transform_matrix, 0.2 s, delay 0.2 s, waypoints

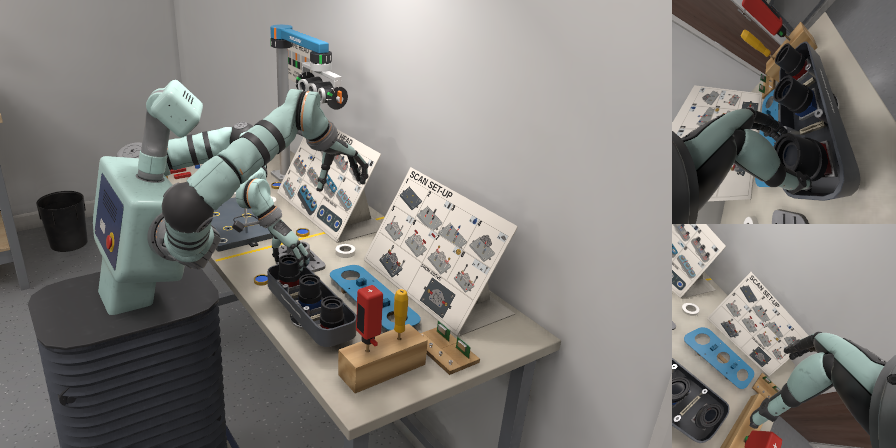R 391 -405 1204, 0 1 -100, 100 0 0, 81, tips 13 -10 103, 18 89 104, 3 90 105. L 365 -198 907, 12 8 -99, -50 87 1, 62, tips 12 -1 105, 18 -77 105, 3 -76 105. Base. Camera -252 -1480 1746, 45 77 -46, 86 -50 1
right matrix: -0.001 1.000 0.002 0.391 1.000 0.001 0.012 -0.405 0.012 0.002 -1.000 1.204; gripper: 0.081; thumb: 0.013 -0.010 0.103; index: 0.018 0.089 0.104; middle: 0.003 0.090 0.105
left matrix: -0.859 -0.498 0.119 0.365 -0.492 0.867 0.078 -0.198 -0.142 0.008 -0.990 0.907; gripper: 0.062; thumb: 0.012 -0.001 0.105; index: 0.018 -0.077 0.105; middle: 0.003 -0.076 0.105
base: 0.000 0.000 0.000

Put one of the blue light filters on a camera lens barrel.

right matrix: 0.000 1.000 0.000 0.391 1.000 0.000 0.001 -0.405 0.001 0.000 -1.000 1.204
left matrix: -0.858 -0.498 0.127 0.367 -0.491 0.867 0.079 -0.194 -0.149 0.006 -0.989 0.931; gripper: 0.063; thumb: 0.012 -0.002 0.105; middle: 0.003 -0.077 0.105
